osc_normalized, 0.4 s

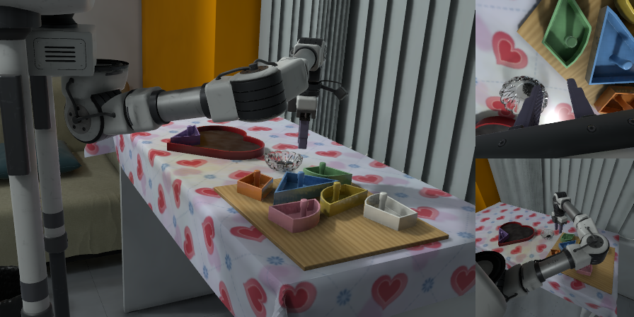R 734 96 103, 0 0 -100, -31 -95 0, 38. Base. Camera 284 -1081 456, 22 92 -31, 97 -22 4

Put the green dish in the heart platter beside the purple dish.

[0.200, -0.270, -0.076, 0.009, 0.004, -0.069, 0.32, 0.000, 0.000, 0.000]
